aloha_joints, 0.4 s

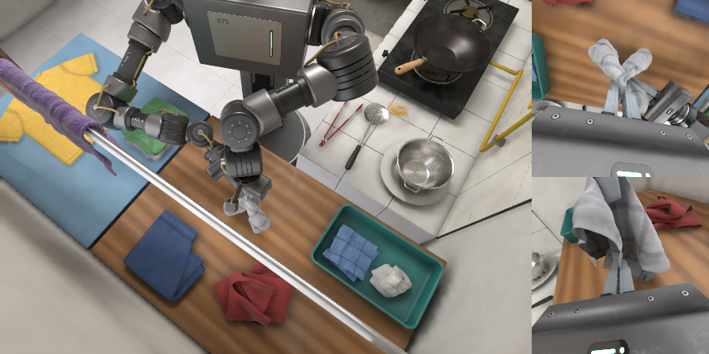R joints 66 22 -80 115 -22 -43 -97, 541 84 855, 56 74 -38, 80 -60 0, 2. L joints 124 7 -120 81 -71 37 -41, 575 114 948, 0 0 -100, -37 -93 0, 9. Torso joints 577. Base. Camera 841 224 1751, -37 -9 -93, -22 98 -1
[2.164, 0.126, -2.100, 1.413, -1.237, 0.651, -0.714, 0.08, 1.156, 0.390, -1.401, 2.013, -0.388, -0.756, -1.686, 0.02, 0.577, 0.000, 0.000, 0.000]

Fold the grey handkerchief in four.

[2.164, 0.127, -2.100, 1.414, -1.237, 0.651, -0.714, 0.04, 1.161, 0.404, -1.387, 2.047, -0.422, -0.774, -1.603, 0.00, 0.577, 0.000, 0.000, 0.000]
